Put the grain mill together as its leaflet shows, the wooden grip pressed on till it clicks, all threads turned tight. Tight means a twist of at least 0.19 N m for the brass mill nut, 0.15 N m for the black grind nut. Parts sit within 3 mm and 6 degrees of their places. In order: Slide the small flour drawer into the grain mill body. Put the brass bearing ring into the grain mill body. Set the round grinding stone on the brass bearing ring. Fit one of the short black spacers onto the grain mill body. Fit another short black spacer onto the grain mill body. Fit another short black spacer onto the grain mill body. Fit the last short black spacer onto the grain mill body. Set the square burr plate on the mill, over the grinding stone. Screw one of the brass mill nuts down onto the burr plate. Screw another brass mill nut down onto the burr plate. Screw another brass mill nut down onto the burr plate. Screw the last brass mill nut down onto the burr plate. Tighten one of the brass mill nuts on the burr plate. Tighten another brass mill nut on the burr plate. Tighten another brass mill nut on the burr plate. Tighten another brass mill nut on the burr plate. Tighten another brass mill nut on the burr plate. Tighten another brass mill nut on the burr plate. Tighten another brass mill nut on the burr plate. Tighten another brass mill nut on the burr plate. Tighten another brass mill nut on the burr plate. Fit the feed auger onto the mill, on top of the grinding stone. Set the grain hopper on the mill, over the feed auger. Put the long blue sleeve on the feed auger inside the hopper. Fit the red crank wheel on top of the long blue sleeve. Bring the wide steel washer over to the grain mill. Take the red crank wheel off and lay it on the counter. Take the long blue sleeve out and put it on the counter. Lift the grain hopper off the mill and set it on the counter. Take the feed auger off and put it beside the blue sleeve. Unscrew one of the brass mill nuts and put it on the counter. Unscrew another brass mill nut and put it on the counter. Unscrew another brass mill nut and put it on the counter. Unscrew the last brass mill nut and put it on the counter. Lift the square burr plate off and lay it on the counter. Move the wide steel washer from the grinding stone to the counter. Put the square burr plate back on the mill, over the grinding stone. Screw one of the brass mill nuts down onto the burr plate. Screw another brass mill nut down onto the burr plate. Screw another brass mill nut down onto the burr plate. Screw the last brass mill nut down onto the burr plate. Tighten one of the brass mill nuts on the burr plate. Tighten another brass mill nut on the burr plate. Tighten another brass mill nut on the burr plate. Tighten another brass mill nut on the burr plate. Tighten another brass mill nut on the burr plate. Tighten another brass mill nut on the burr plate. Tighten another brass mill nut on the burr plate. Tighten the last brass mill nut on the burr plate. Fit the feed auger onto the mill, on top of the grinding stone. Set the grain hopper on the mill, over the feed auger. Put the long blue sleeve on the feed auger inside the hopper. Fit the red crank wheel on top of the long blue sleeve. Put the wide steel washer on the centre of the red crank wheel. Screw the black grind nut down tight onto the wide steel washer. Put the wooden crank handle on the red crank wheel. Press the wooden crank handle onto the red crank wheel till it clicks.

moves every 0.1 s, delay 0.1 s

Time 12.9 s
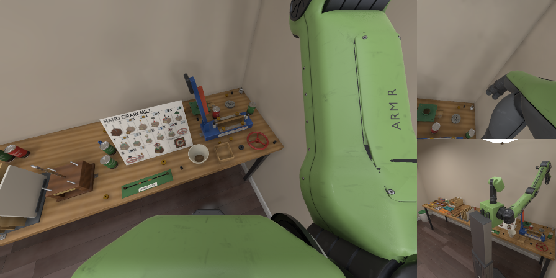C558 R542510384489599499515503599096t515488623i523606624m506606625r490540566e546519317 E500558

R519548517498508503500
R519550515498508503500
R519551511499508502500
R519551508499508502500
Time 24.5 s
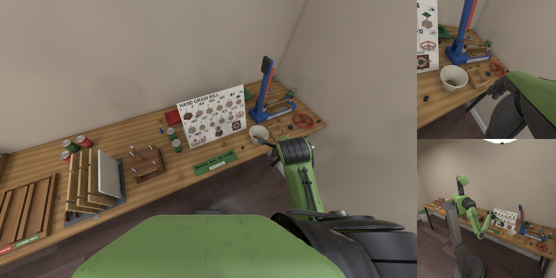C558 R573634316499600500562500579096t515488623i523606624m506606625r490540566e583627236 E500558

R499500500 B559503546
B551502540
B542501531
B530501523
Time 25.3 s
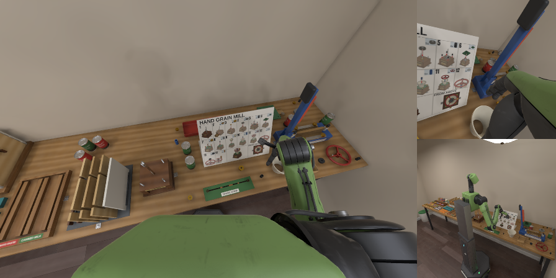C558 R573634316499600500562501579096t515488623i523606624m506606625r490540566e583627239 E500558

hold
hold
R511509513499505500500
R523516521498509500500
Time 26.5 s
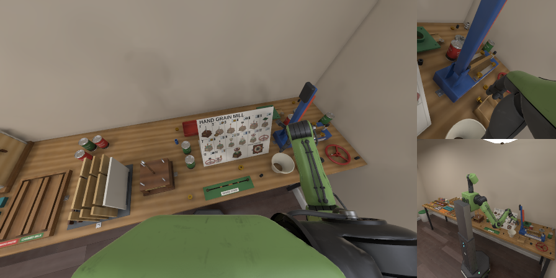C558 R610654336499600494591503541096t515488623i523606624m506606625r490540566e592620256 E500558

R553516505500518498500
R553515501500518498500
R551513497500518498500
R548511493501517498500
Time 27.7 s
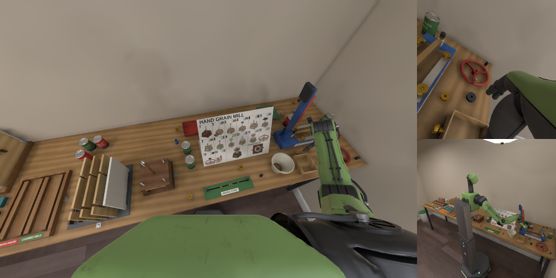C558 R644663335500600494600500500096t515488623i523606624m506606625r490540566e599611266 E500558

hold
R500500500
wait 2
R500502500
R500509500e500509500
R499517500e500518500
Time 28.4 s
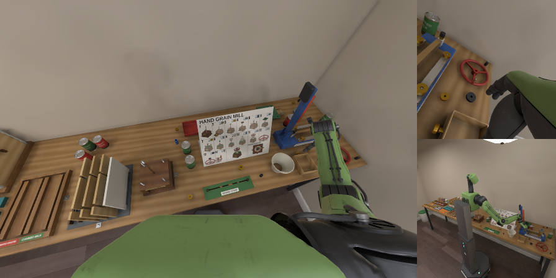C558 R645664335500600494600500501096t515488623i523606624m506606625r490540566e599611266 E500558

R499524500e500523500
R500527500e499523500
R500528500e499524500
R500524500e499523500
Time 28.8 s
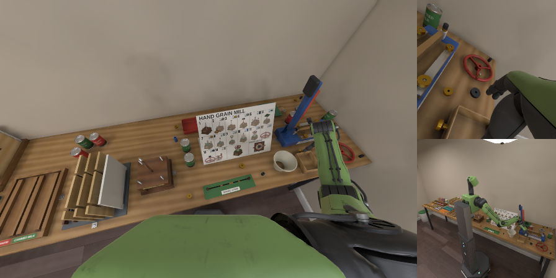C558 R645665335500600494600500501096t515488623i523606624m506606625r490540566e599612265 E500558

R499518501e501522500
R499510501e501515500
hold
hold
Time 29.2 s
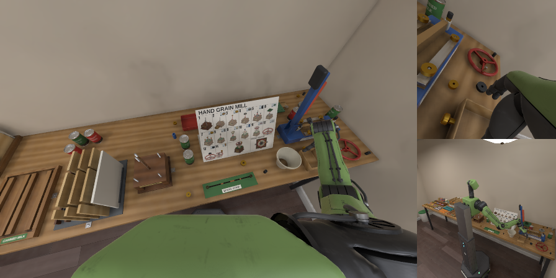C558 R644663335500600494600500500096t515488623i523606624m506606625r490540566e599611265 E500558

hold
hold
R500502499
R500511498500497500500
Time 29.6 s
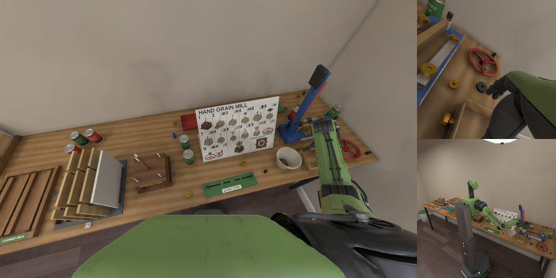C558 R644663335500600494600500500096t515488623i523606624m506606625r490540566e599611266 E500558

R499520496499493500500
R499524496499490500500
R499522498500490500500
R499518500500491500500
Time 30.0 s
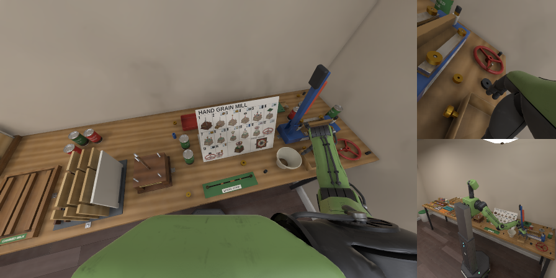C558 R644671334501600493599500511096t515488623i523606624m506606625r490540566e598613263 E500558

R499513500500493500500
R500507500
R500503500
hold
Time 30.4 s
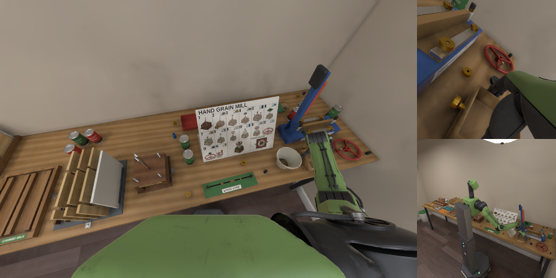C558 R644676334501600493598500519096t515488623i523606624m506606625r490540566e597614262 E500558

hold
Ri501500500
hold
Ri500492501m500495500
hold
Ri500498501m500495500
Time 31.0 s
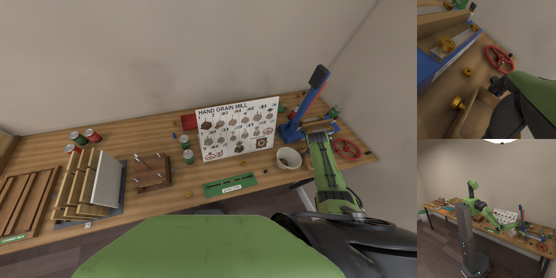C558 R644676334501600493598500519096t515487623i524600625m506603625r490540566e597614262 E500558

Rm500495500
Rm500495500
Ri500499500m500495500
Ri500499500m500499500
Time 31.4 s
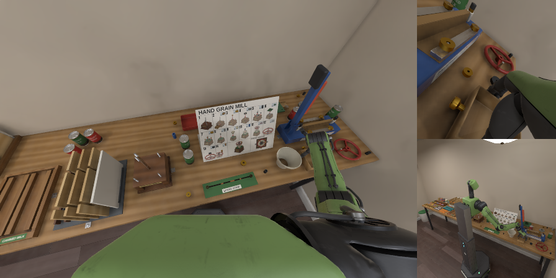C558 R644676334501600494598500519096t515487623i524604625m506598625r490540566e597614262 E500558

Rt500510503i500497501m500497500r500500499
Rt500518504i499493502m500493500r500500497
Rt500524505i499489503m500489500
Rm500488500r500500497
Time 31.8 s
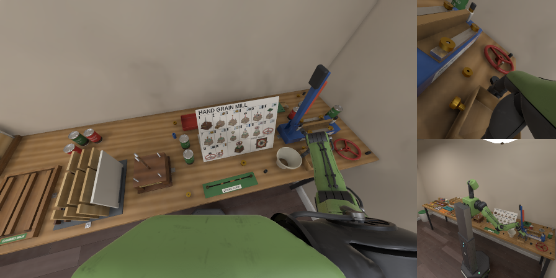C558 R644676334501600494598500519095t515490624i524603625m506598625r490540564e597614262 E500558

Rt500523504i499486503m500485500r500500497
Rt501524504m500486499
Rr500500497
hold
R500495500500502500500i500489502r500501497
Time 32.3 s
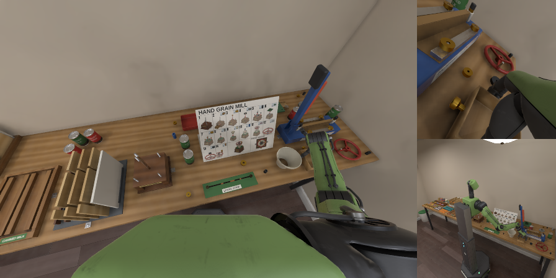C558 R644676334501600494598500519093t515490624i523601626m506597625r490540560e597614262 E500558

R500486500500507500500
R500483501500508500500
R500490500500505500500t500523504r500501499
hold
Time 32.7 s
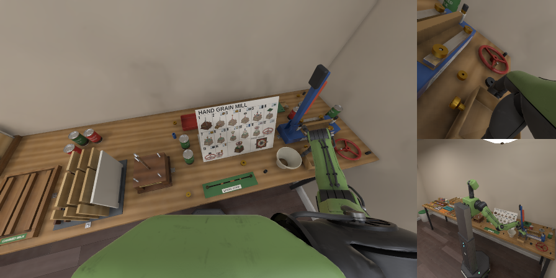C558 R644672334501600494599500511092t515491624i524599626m506597625r490541557e598613263 E500558

R500499500
Rr500501499
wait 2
R499499501
hold
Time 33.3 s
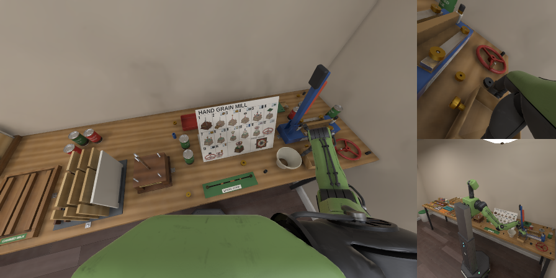C558 R644671334501600494600500510093t515490624i524599626m506597625r490543556e598613263 E500558

hold
hold
R500497500
R500491500e500492500
R500482500e500483500
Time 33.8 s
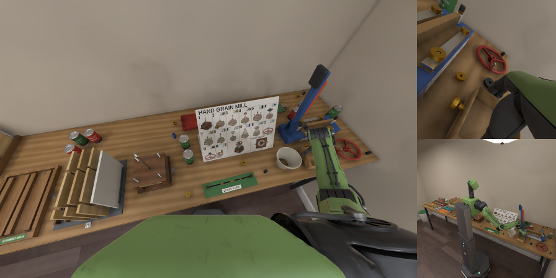C558 R644670334501600494599500510093t515490624i524599626m506597625r490543556e598612263 E500558

R499475500e501477500
R499472499e501477499
R500473499e501476499
R500476499e501477500
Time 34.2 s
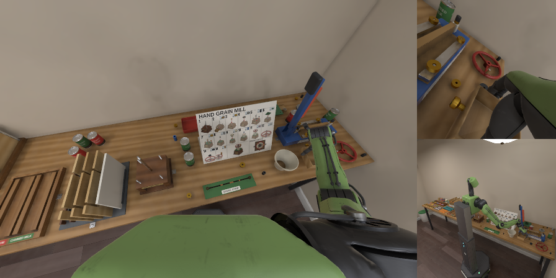C558 R644670334501600494599500510093t515490624i524599626m506597625r490543556e598613263 E500558

R500481500e499478500
R500489500e499484501
hold
hold
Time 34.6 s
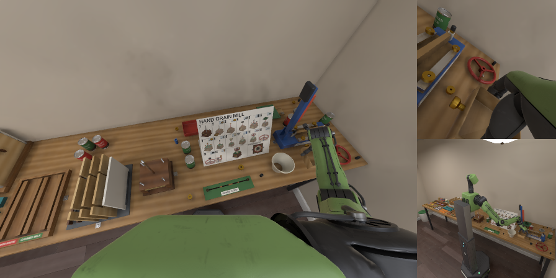C558 R644671334501600494599500510093t515490624i524599626m506597625r490543556e598613263 E500558

hold
hold
R498497501500499500500
R487491508500496500500
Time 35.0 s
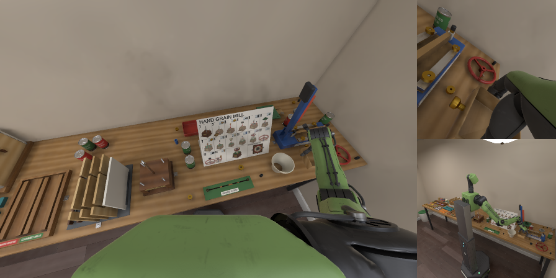C558 R644671334500600494599500510093t515490624i524599626m506597625r490543556e598613263 E500558

R475484515500492501500
R465477519500488501500
R461473519500486501500
R459471517500486501500
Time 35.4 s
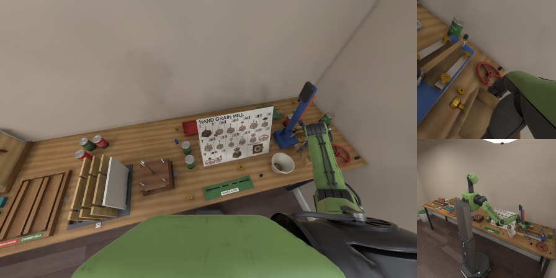C558 R635665339500600494598501521093t515490624i524600626m506597625r490543556e596614263 E500558

R458470515500486501500
R458468512500485501500t499522504i500491502m500486500
R458467509500485500500
R458467505500485500500
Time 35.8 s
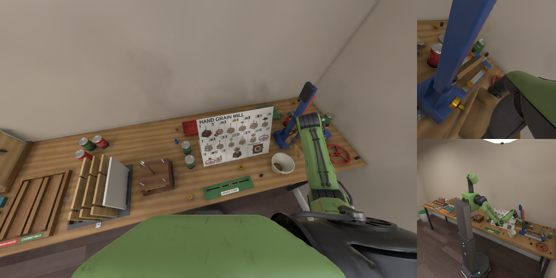C558 R618652345501600494591502541093t515490624i524600626m506597625r490543556e593617264 E500558

R458466502501485500500
R458465498501485499500
R460465494501485499500
R461465491501484498500
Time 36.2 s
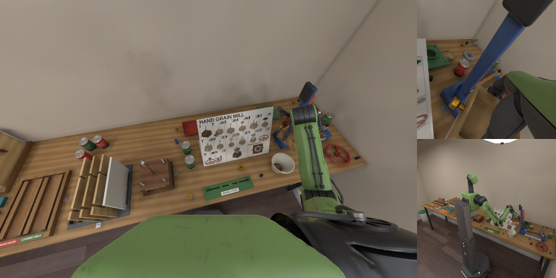C558 R601638345503600496580500560094t514490624i524600626m506597625r490543556e589619265 E500558

R462466488502485498500t501522504m499485500
R466469485502486498500
R472474485501488498500
R483485490501493499500
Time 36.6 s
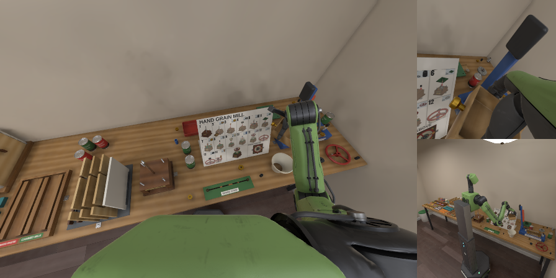C558 R586624340506600500565496576093t515490624i524600626m506597626r490543556e585621265 E500558

R493494497
hold
R500500501499500500500
hold
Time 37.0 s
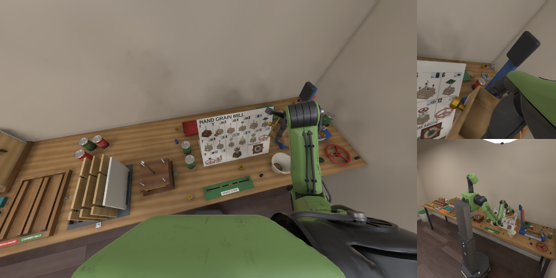C558 R582620338507600501560495580093t515491624i524600626m506597626r490543556e583622266 E500558

hold
hold
R500500500 B500500503
B500500508
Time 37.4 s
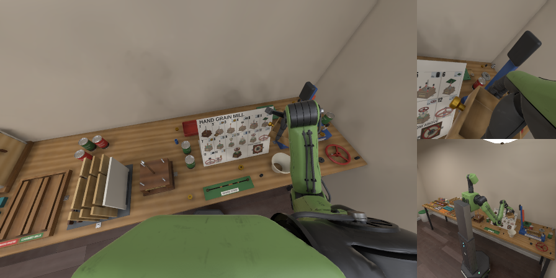C558 R582620338507600500560495580093t515491624i524600626m506597626r490543556e583622266 E500558

B500500515
B500500521
B500500528
B499500534
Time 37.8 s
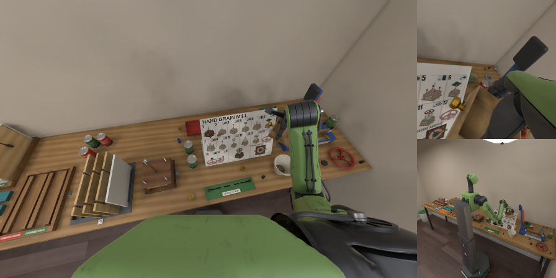C558 R582620338507600500560495580093t515491624i524600626m506597626r490543556e583622266 E500558

B499500539
R499499500 B500500545
B500500550
B500500555
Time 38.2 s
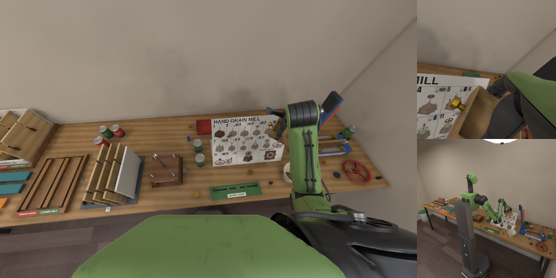C558 R582620338507600500560495580093t515491624i524600626m506597626r490543556e583622267 E500558

R499500501 B499500560
B499500564
B499500568
B500500572
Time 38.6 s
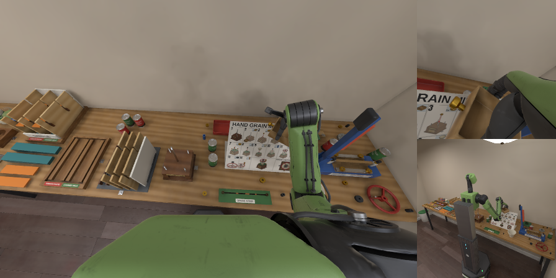C558 R582620338507600500560495580093t515491624i524600626m506597626r490543556e581622268 E500558

R499500501500500500500 B500500576
R499500501 B499500579
B499500581
B499500584
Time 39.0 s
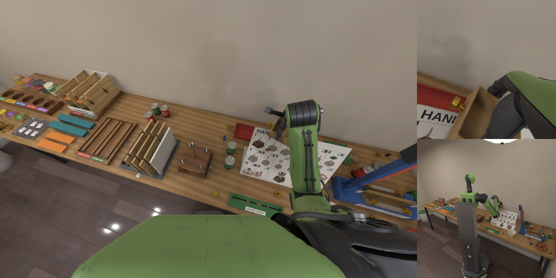C558 R582620338507600500560496580093t515491624i524600626m506597626r490543556e582622266 E500558

R499499499 B499500586
B499500588
B500500588
B500500589
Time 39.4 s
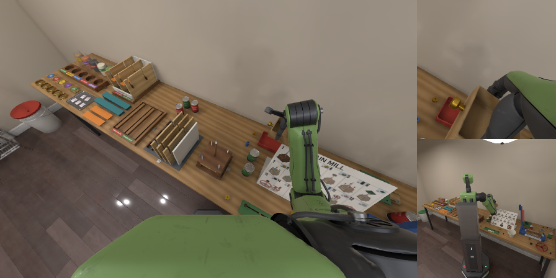C558 R582620338507600500560496580093t515491624i524600626m506597626r490543556e582622266 E500558

B499500589
B499501588
B499501588
B499501586
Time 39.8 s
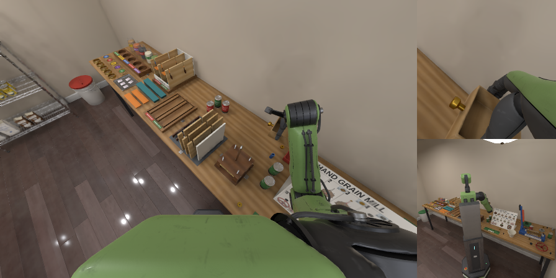C558 R582620338507600500560496580093t515491624i524600626m506597626r490543556e581622269 E500558

B499501585
Rt501520504i499490502 B499501583
B499501580
B499501577
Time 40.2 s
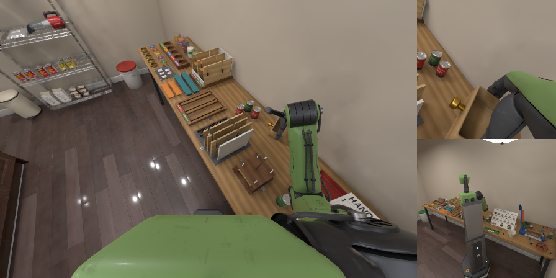C558 R582620338507600500560496580094t515490624i524600626m506597626r490543556e581622268 E500558

B500501574
B500501569
B499501565
B499501560
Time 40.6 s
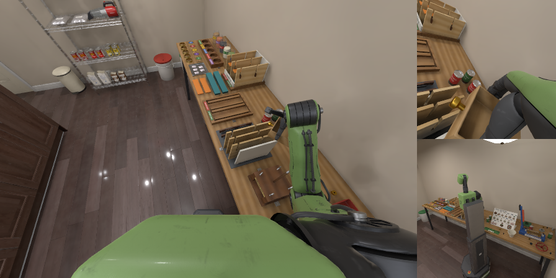C558 R582620338507600500560496580094t516489623i523600626m506597626r490543556e582622266 E500558

B499501557
R500499499t499522504i500491502 B499501551
B499501546
B499501541
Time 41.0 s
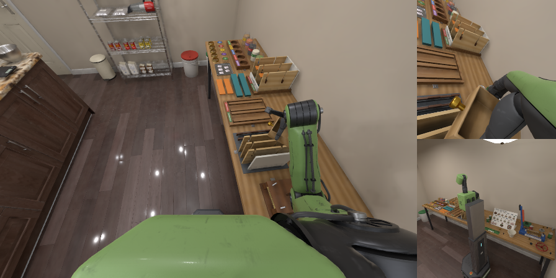C558 R582620338507600500560496580094t516489624i523600626m506597626r490543556e583622266 E500558

B499501535
B499501529
B500501523
R500500499 B500501516
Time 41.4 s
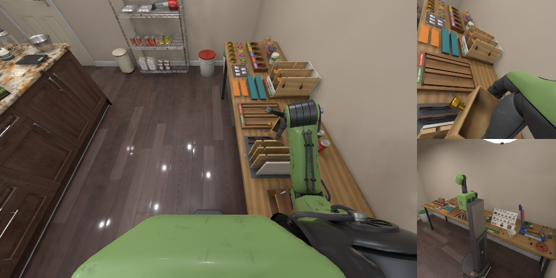C558 R582620338507600500560495580093t515491624i524600626m506597626r490543556e582622267 E500558

R501500499 B500501509
B499501504
B495501501
B488501500
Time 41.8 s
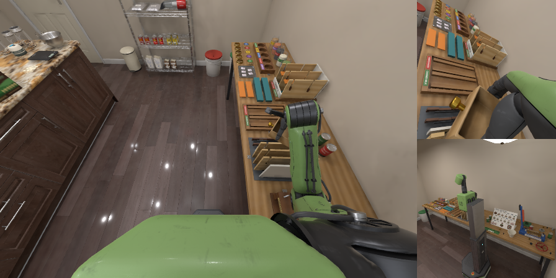C558 R582620338507600500560495580093t515491624i524600626m506597626r490543556e583622265 E500558

B479501502
B470501507
R499498497501500500500 B461500510
R499498497t498520504i500490502 B454500511
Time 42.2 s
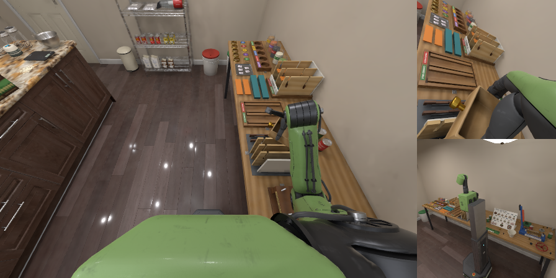C558 R582620338507600500560496580093t515491624i524600626m506597626r490543556e583622265 E500558

B448499511
B443499510
B437499509
B433498507
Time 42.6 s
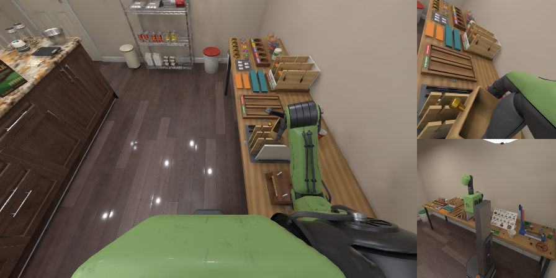C558 R582620338507600501560495580094t514489623i524599626m506597626r490543556e583622265 E500558

B430498508
B428498505
Rt501522505i499492502 B427498503
B428498502
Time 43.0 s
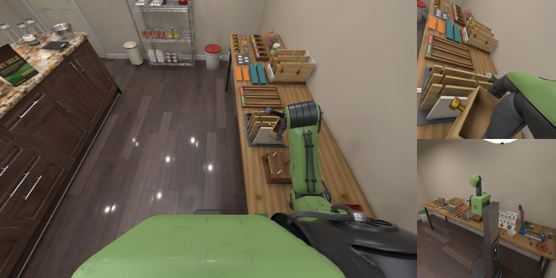C558 R582620338507600501560495580094t514489623i524599626m506597626r490543556e583622266 E500558

B429498501
B432498499
B435498499
B440499498
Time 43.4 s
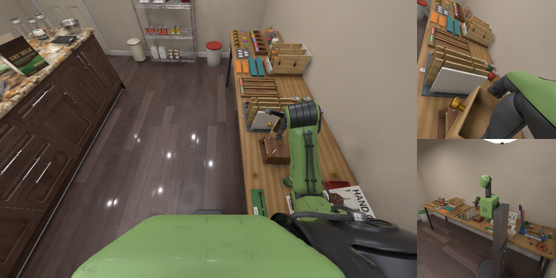C558 R582620338507600501560495580095t514489623i523601626m506597626r490543556e583622263 E500558

B446499497
B453499497
B460499498
B467499497
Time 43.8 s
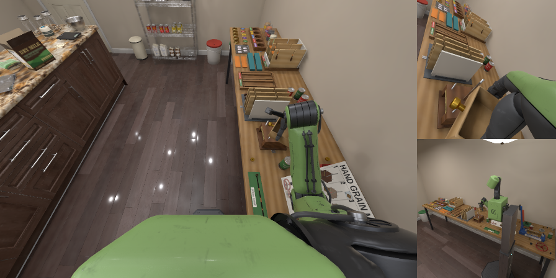C558 R582620338507600501560495580095t514489623i523601626m506597626r490543556e583622265 E500558

B475499497
B484499497
hold
B499499492
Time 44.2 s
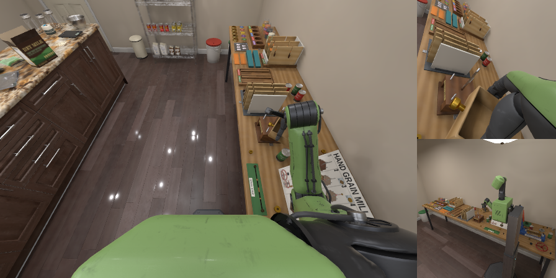C558 R582620338507600501560495580095t514489623i523601626m506597626r490543556e583622267 E500558

B501499478
B500499459
R501499498 B500499444
R502499496 B500499437
